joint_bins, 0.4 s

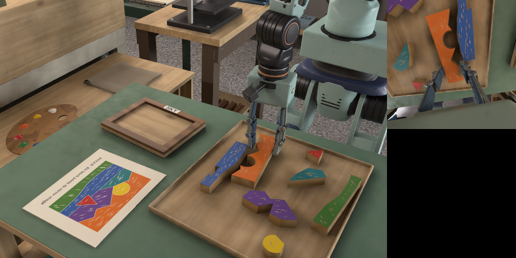R joints -3 35 -7 119 9 27 -21, 446 -24 41, -1 0 -100, 18 -98 0, 49. Torso joints 430. Base. Camera 1167 304 601, -66 -50 -56, -60 80 0

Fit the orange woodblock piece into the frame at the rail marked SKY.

128 129 128 128 128 128 128 17 128 128 128 128
